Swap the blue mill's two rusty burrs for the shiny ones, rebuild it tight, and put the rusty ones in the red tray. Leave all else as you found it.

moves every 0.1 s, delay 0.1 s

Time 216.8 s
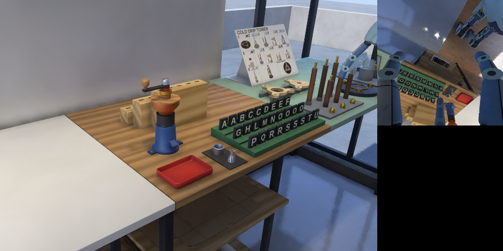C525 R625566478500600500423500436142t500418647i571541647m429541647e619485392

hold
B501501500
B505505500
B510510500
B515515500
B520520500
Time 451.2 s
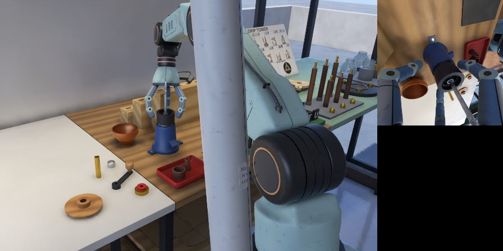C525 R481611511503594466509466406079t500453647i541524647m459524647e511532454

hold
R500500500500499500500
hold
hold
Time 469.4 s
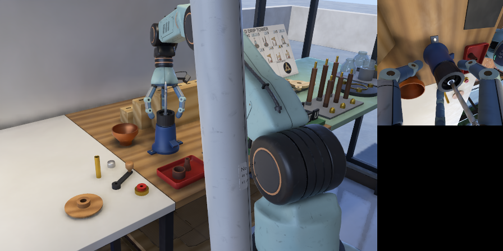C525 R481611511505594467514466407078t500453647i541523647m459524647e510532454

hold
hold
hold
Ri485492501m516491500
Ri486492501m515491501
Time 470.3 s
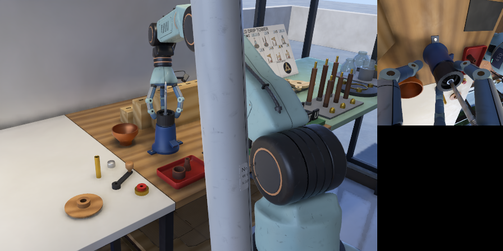C525 R481611511505594466514466407066t500453647i535518650m466517650e510532454

Ri483494497m517494497
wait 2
R503503501500513500500
R506503501500528501500
R510503500501542501500
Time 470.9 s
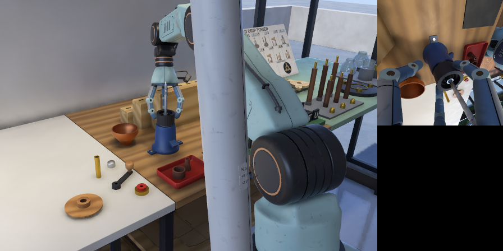C525 R482611511498594466496466406066t500453647i535517650m467517650e513530454

R511503497501553500500
R511503494500558500500
R510503492500560500500
R508504489500562500500
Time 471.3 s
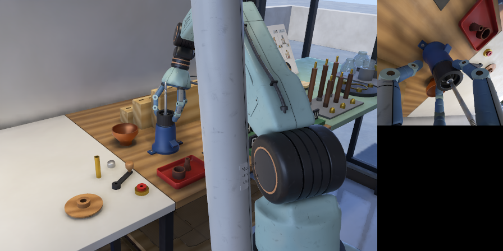C525 R486611509474594478429466439066t500453647i536515650m467516650e521516446

R506504487501561500500
R503504487500559499500
R500504487500559499500
R497504487500554499500
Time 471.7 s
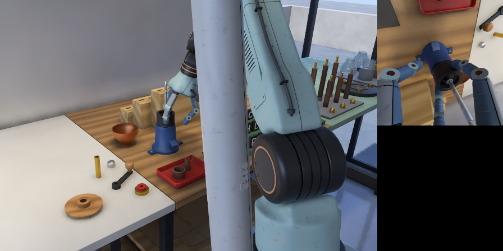C525 R487611505466594507408466517065t500453647i535515650m466515650e524501431

R496504489500549500500
R495504491499541500500
R495504493499535499500
R494504494499531499500
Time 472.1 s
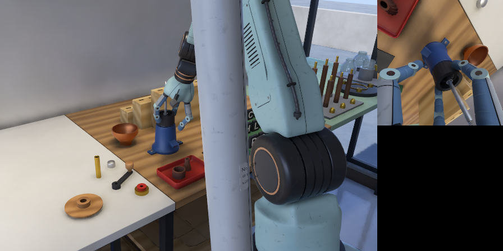C525 R485611502476594525435465568065t500453647i534514649m465516650e523496423

R494504495500529499500
R495504496500527499500
R495504497499527500500
R495504498499527500500
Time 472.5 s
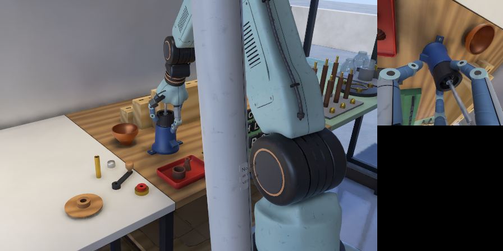C525 R483611500488594532467465588065t500453647i532511649m465521651e520495420

R494503499500528499500
R494503499500529499500
R494503500500531499500
R494503501500530499500
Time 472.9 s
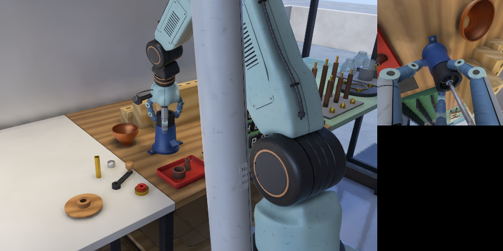C525 R481611500502594534505466594065t500453647i530505647m465526651e516497421

R493503501500530500500
R494503502500530500500
R495503502500526500500
R497502502500517500500i492512501
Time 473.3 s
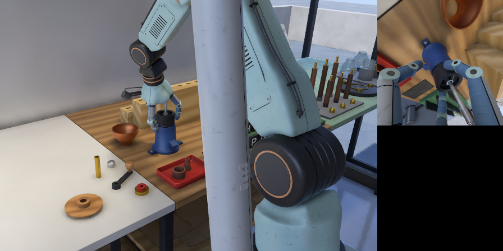C525 R479611500515594531541466584062t500453647i526500645m465526651e511501424

Ri494514502m519485496
Rm519488496
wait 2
R500502502i499505501m509494499
Ri500499500m500499500
Rt500498500i502501500m498501500
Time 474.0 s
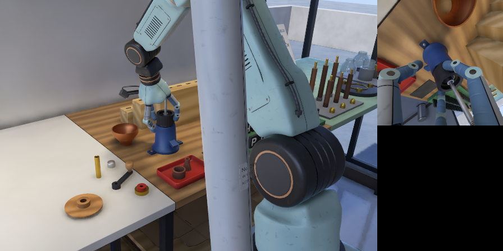C525 R479611500516594530546466582061t500453647i526499645m464525651e510502424

Rt500495500i504503500m497502499
Rt500492500i513511501m491504497
Rt500496500i519519501m492503496
Rt500502500i512519501m498499497
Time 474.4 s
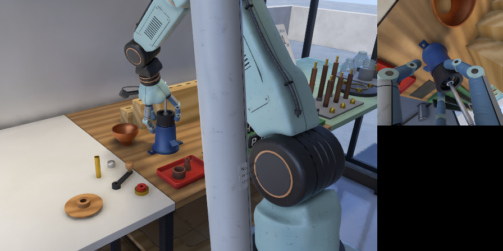C525 R479612501517594530546466582075t500447647i534505646m458527650e510502425

Rt500507500i503513501m503496498
Rt500508500i498507500m504496499
Rm503497499
Ri498501500
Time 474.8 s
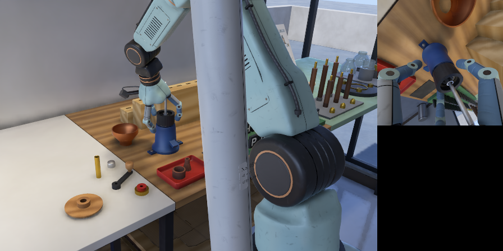C525 R479612501517594530546466582077t500454647i540522647m459524647e510502425

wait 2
R500499500
R500495500499499500500
R500488500499498500500
R496481496499494500500
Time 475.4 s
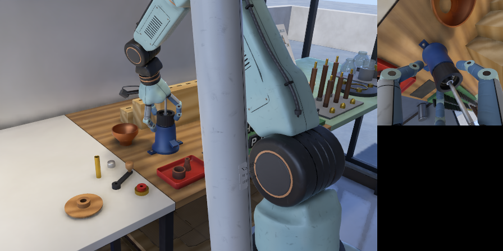C525 R479610501517594529545466583074t500455647i539522647m460523646e511501424

R490475489497487501500
R481479479495479502500
R471487470493471502500
R465496465492466501500
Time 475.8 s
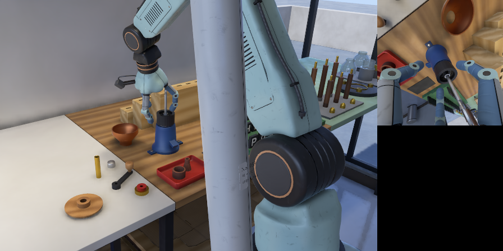C525 R472601494508596528525471593074t500455647i539522647m460523646e514496417

R463503464491463500500
R463508464490461499500
R463511464490460498500
R463514464491460496500
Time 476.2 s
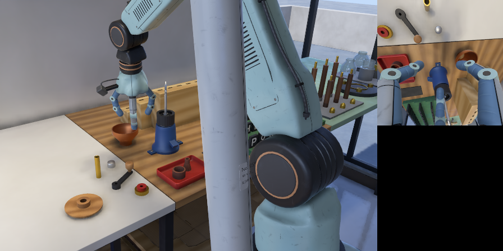C525 R456602479496599516471484594074t500455647i539522647m460523646e510496415

R462517463491460495500
R464520466492465495500
R470524472495472496500
R480525480497480497500
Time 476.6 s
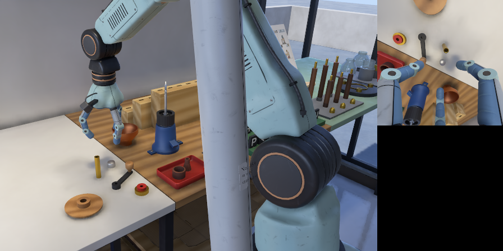C525 R440610463499600503425497566074t500455647i539522647m460523646e500503417

R491521491498490499500
R498515498499496500500
hold
hold
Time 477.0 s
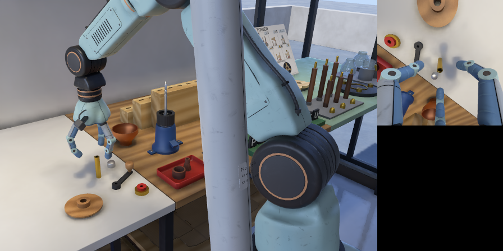C525 R437618460500600501416500555074t500455647i539522647m460523646e496506418

R500500500
hold
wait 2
R500505500t500512499i490494500m510494500
R500509500
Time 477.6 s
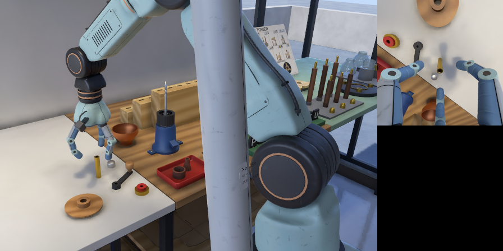C525 R437619460500600501416500555069t500458647i537521647m462522646e496506419

R500511500499500500500t500513500i489494500m510494500
R500510500t500512500i489494500m510494500
R500508500t500511500i489494500m510494500
R500507500t500512500i489494500m510494500
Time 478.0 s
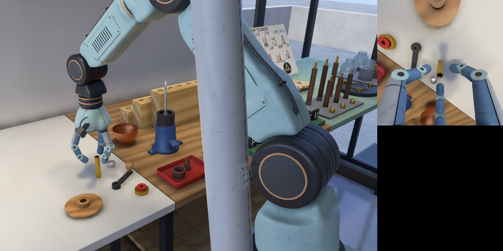C525 R437623460500600500416500555037t500475647i523513647m475514647e494508420

R500507500t500512500i489494500m511494500
R500506500t500511500i490494500m511494500
R500504500t500505500i495497500m509495500
R500502500t500503500i496498500
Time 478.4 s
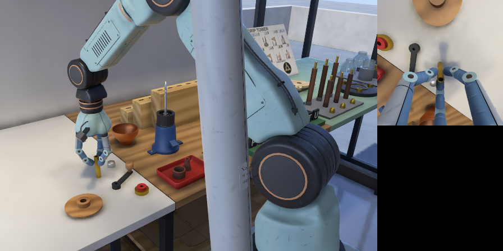C525 R437626460500600500416500555012t500488647i512507647m487508647e494509420

Rt500503499i496498498m503498498
Rt500507496i490495494m507496495
Rt500510494i486492491m512493492
Rt500510495m513493492
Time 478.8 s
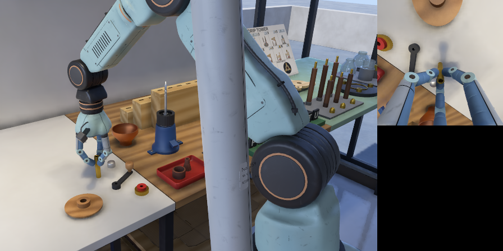C525 R437626460500600500416500555008t500489646i511506646m488507646e494509421

hold
hold
R501492501i487494493
R503483503500498500500
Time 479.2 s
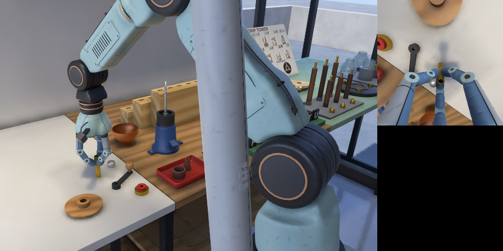C525 R437625460500600500416500555008t500490646i511505646m488507646e494509420

R511472511500494500500
R519464520500489500500t500507496i486496493m514493492
R527458528500484500500t500505497i485498493
R531455532500481500500i485500493m516493491
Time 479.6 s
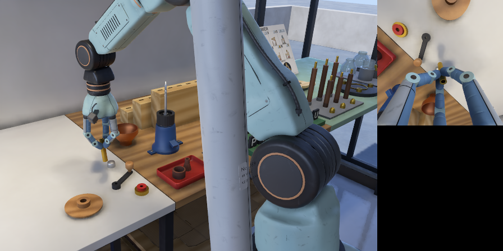C525 R444610467500600500409500541003t500495643i510502645m487505646e502503419

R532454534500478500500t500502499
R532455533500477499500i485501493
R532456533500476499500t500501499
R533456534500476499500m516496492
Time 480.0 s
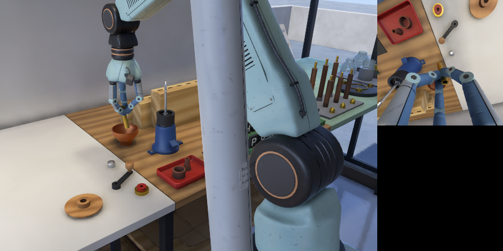C525 R459590482499600500400499508003t500495643i510503645m487505646e512498419

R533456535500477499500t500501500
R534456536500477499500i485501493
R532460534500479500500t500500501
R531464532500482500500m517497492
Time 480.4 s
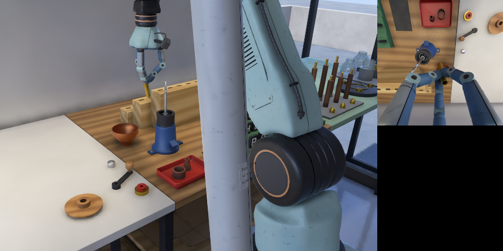C525 R473571497499600500403499475003t500495644i509503645m487505646e517498422

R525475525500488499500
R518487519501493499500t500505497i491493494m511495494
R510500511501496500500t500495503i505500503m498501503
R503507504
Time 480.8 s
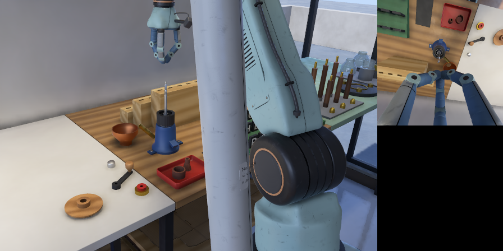C525 R482565506499600500407499462000t500493645i506505645m492504645e519499426

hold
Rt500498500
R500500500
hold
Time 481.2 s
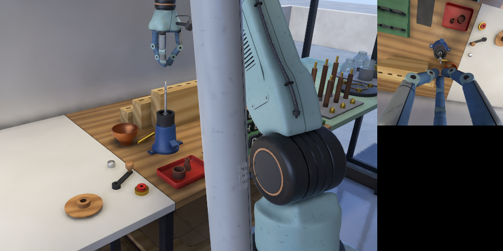C525 R482566506500600500407500462006t500489646i509506647m490506647e519500427

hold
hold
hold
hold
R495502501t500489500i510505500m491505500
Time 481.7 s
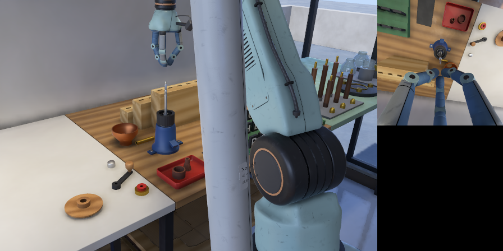C525 R482566506500600500407500462006t500489646i509506647m490506647e519500427

R489506502t500477500i520511500m481511500
R481517503499500500500t500468500i528516500m472516500
R476529504t500466500i531518500m469518500
R470540506
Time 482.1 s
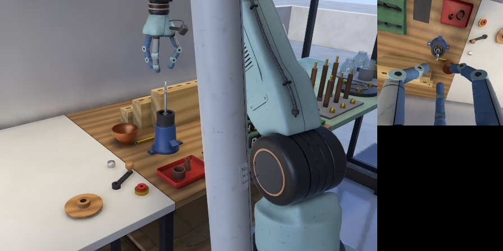C525 R474573507500600499407499462069t500455647i536521647m464521648e515504430

R466546506
R465548506
R465550506
R467551506
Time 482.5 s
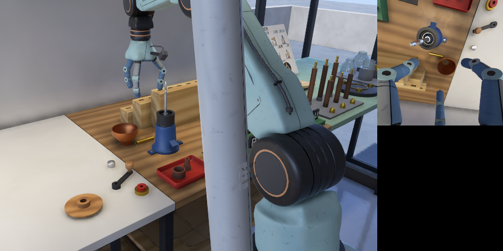C525 R460594510500600499407500462095t500444647i548528647m452528647e506515438

R469551505
R475548504501499500500
R482543503
R490533502
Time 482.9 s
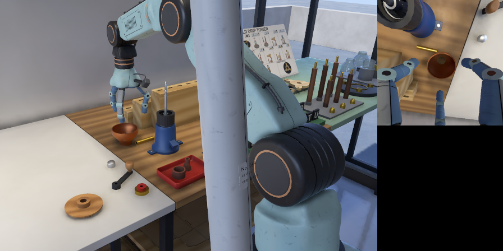C525 R448615511501600499408500462095t500444647i548528647m452528647e497528444

R496521501
R499510500
hold
hold
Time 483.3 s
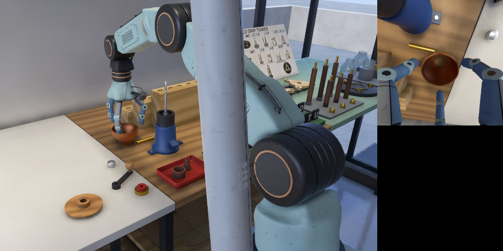C525 R447621512500600500408500462095t500444647i548528647m452528647e496531445

hold
R501500500
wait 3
R500506500t500506500i496498500m504498500
R500511500
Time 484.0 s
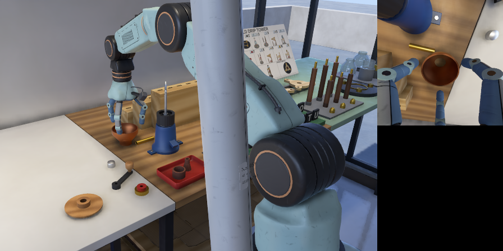C525 R448621512500600500408500462095t500444647i548528647m452528647e496531445

R500513500i496498500m504498500
R500512501t500504500i496498500m504498500
R500507500t500504500i496497500m499500500
R500502500t500501500i499499500m501500500
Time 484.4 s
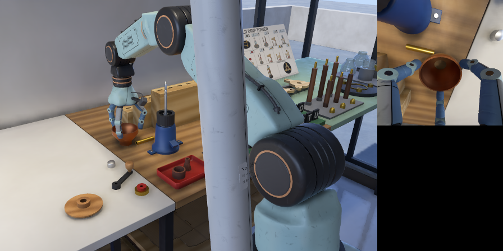C525 R448626512500600500408500462085t500450647i544526647m456526647e496533446

Rt500503500i495497500m506497500
Rt500507499i490494499m511494499
Rt500509499i487493498m513493498
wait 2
R500492500
R500482500
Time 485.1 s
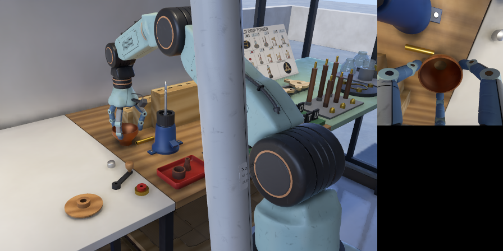C525 R448626512500600500408500462082t500451647i543525646m457525647e496533446

R502467500
R504453499
R508443498
R513438497
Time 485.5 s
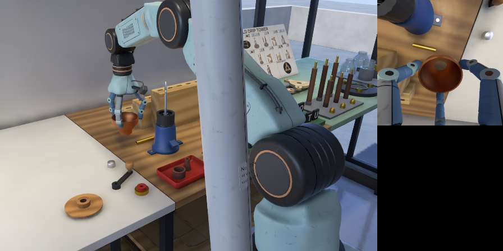C525 R449610512500600500408500462082t500451647i543525646m457525647e499525442

R520436497
R525438496
R530442495
R535446494
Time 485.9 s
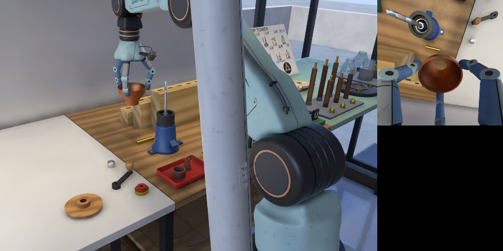C525 R458583510500600500408500461082t500451647i543525646m457525647e507513436

R539449493
R540455492
R537467493
R530485495
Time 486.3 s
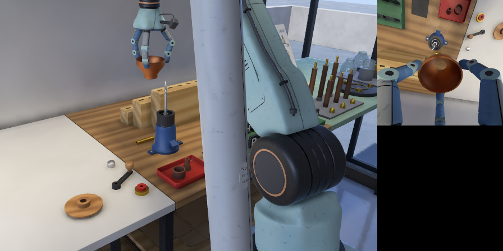C525 R474562507499600500408500461082t500451647i543525646m457525647e516502429

R519508497
R510530499
R503549500
R500558500
